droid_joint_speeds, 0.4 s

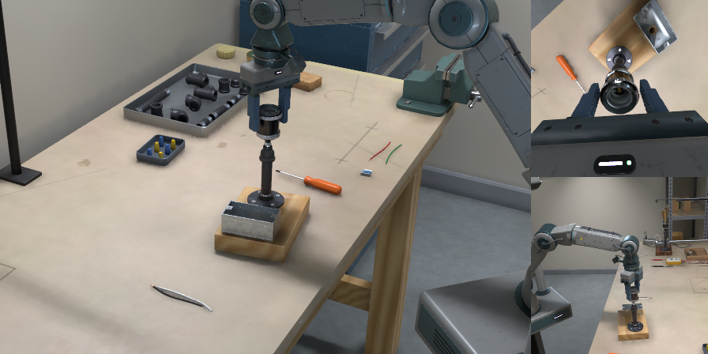R joints -24 40 22 66 -14 77 -154, 554 361 219, -1 0 -100, -31 95 0, 60. Torso joints 567. Camera -860 886 920, 82 -30 -48, -33 -94 3

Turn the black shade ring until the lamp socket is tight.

[-0.01, 0.00, -0.02, 0.00, 0.01, 0.00, 0.09, 0.57, 0.000]
